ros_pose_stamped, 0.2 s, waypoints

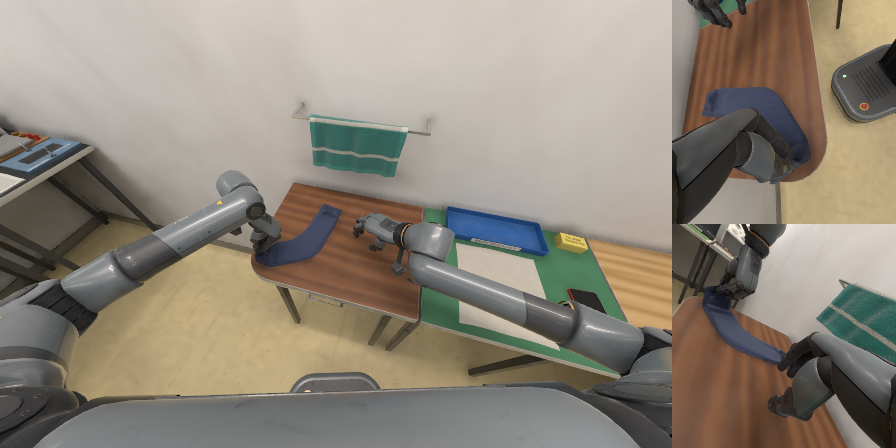R 500 -101 893, 24 19 -95, 72 62 31, 39, tips 17 19 124, 26 75 125, 6 75 125, -15 75 121. L 499 217 869, -12 48 -87, -21 84 50, 0, tips 15 -38 124, 24 -51 125, 6 -52 125, -13 -47 121. Base. Head -2 52. Camera 126 -2 1443, 62 -2 -78, -3 -100 0
right_pose: {position: {x: 0.5003, y: -0.1013, z: 0.8930}, orientation: {x: 0.411, y: 0.898, z: 0.140, w: 0.072}}
right_gripper: {position: 0.0391}
right_thumb: {thumb_x: 0.0167, thumb_y: 0.0191, thumb_z: 0.1239}
right_index: {index_x: 0.0261, index_y: 0.0746, index_z: 0.1248}
right_middle: {middle_x: 0.0056, middle_y: 0.0747, middle_z: 0.1245}
right_ring: {ring_x: -0.0151, ring_y: 0.0752, ring_z: 0.1212}
left_pose: {position: {x: 0.4987, y: 0.2171, z: 0.8686}, orientation: {x: 0.120, y: -0.959, z: -0.254, w: 0.032}}
left_gripper: {position: 0.0000}
left_thumb: {thumb_x: 0.0154, thumb_y: -0.0382, thumb_z: 0.1240}
left_index: {index_x: 0.0238, index_y: -0.0511, index_z: 0.1251}
left_middle: {middle_x: 0.0056, middle_y: -0.0517, middle_z: 0.1253}
left_ring: {ring_x: -0.0126, ring_y: -0.0473, ring_z: 0.1210}
base: {forward: 0.0000, left: 0.0000, turn_left: 0.000}
head: {pan: -0.028, tilt: 0.899}

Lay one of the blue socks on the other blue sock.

right_pose: {position: {x: 0.4996, y: -0.1018, z: 0.8930}, orientation: {x: 0.411, y: 0.898, z: 0.140, w: 0.071}}
right_gripper: {position: 0.0393}
right_thumb: {thumb_x: 0.0168, thumb_y: 0.0188, thumb_z: 0.1239}
right_index: {index_x: 0.0258, index_y: 0.0743, index_z: 0.1247}
right_middle: {middle_x: 0.0056, middle_y: 0.0748, middle_z: 0.1245}
right_ring: {ring_x: -0.0149, ring_y: 0.0749, ring_z: 0.1212}
left_pose: {position: {x: 0.5076, y: 0.1768, z: 0.8386}, orientation: {x: 0.119, y: -0.957, z: -0.262, w: 0.033}}
left_thumb: {thumb_x: 0.0233, thumb_y: -0.0796, thumb_z: 0.1007}
left_index: {index_x: 0.0218, index_y: -0.0245, index_z: 0.1112}
left_middle: {middle_x: 0.0056, middle_y: -0.0383, middle_z: 0.1181}
left_ring: {ring_x: -0.0122, ring_y: -0.0479, ring_z: 0.1209}
base: {forward: 0.0000, left: 0.0000, turn_left: -0.001}
head: {pan: -0.033, tilt: 0.900}
